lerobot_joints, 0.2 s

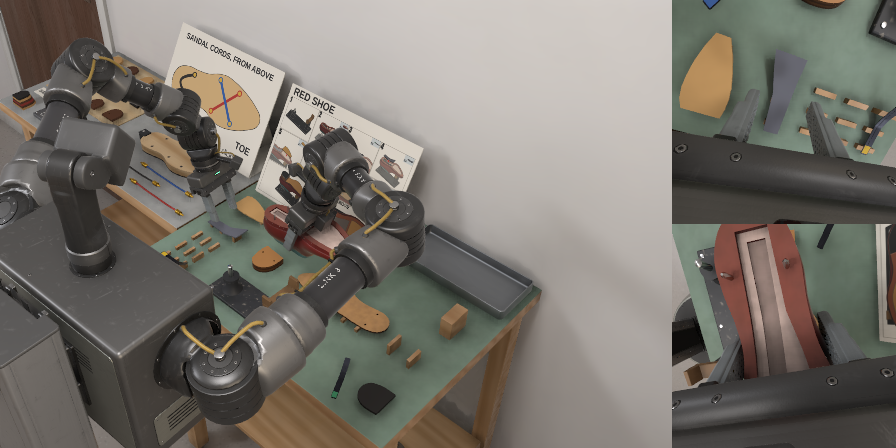R joints 98 8 -92 83 -71 12 -101, 552 31 962, 0 34 -94, 100 -1 0, 71. L joints -66 146 33 92 -30 27 64, 573 306 872, 1 -29 -96, -100 -5 0, 52. Torso joints 690. Camera -370 -816 2063, 59 48 -65, 64 -77 1
{"right_j1.pos": 97.7, "right_j2.pos": 7.6, "right_j3.pos": -91.6, "right_j4.pos": 82.8, "right_j5.pos": -70.5, "right_j6.pos": 12.2, "right_j7.pos": -101.1, "right_grip.pos": 64, "left_j1.pos": -65.6, "left_j2.pos": 145.7, "left_j3.pos": 32.5, "left_j4.pos": 91.9, "left_j5.pos": -30.5, "left_j6.pos": 26.9, "left_j7.pos": 63.9, "left_grip.pos": 48, "t1.pos": 690.0}

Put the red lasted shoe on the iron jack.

{"right_j1.pos": 98.0, "right_j2.pos": 7.6, "right_j3.pos": -91.5, "right_j4.pos": 83.2, "right_j5.pos": -70.8, "right_j6.pos": 12.3, "right_j7.pos": -100.8, "right_grip.pos": 55, "left_j1.pos": -65.5, "left_j2.pos": 145.6, "left_j3.pos": 32.5, "left_j4.pos": 92.0, "left_j5.pos": -30.5, "left_j6.pos": 26.8, "left_j7.pos": 63.9, "left_grip.pos": 48, "t1.pos": 690.2}
